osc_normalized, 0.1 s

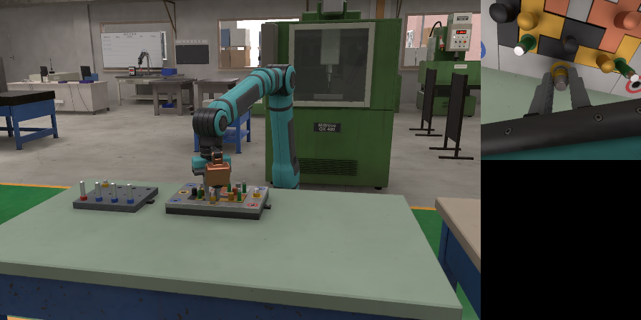R 719 -56 913, 0 0 -100, -61 80 0, 22. Camera 1772 459 1331, -90 -36 -26, -37 93 -1

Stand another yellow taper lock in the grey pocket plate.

[0.000, 0.000, -0.016, 0.000, 0.000, 0.000, 0.66]
